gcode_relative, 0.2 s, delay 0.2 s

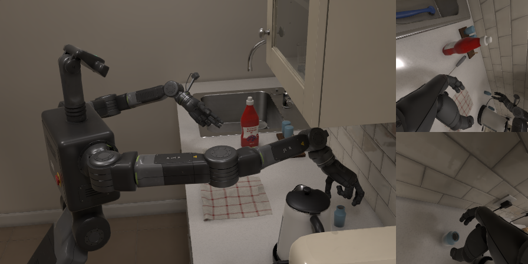R 684 -476 1010, 0 0 -100, 61 -79 0, 64, tips 15 7 124, 23 86 126, 6 86 125, -10 40 66, -22 39 59. L 544 95 1099, 0 -100 0, -64 0 77, 64, tips 15 -7 124, 24 -86 126, 6 -87 126, -10 -41 66, -21 -39 59. Base. Camera -249 -1382 1875, 39 80 -45, 89 -46 -4

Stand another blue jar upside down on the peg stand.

T1 G91 G1 X-0.6 Y-0.8 Z-24.4 A0.0 B0.0 C0.0 S37.3
T1 M100 (thumb) 0.1 5.6 0.1
T1 M100 (index) 0.0 -6.8 0.0
T1 M100 (middle) 0.0 -6.9 0.1
T2 G91 G1 X0.0 Y0.0 Z0.0 A0.0 B0.0 C0.0 S64.5
